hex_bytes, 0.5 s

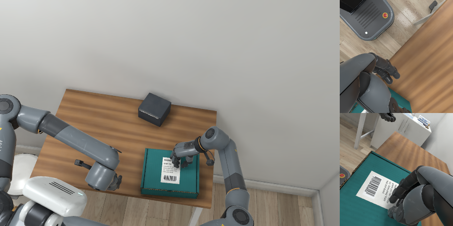R 139 1238 641, -4 99 -12, -98 -2 19, 6, tips 16 36 123, 24 58 124, 6 58 124, -14 58 121. L -124 1138 569, 23 45 86, 12 -89 44, 63, tips 17 -7 124, 27 -86 125, 6 -86 125, -16 -86 121. Base. Camera 1323, 6 81 59, 100 -8 0

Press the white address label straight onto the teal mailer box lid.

7DF800863800800800EF080080080080080080080080080080080080080080080080080080057E800800800800800800800800800800800800800800800
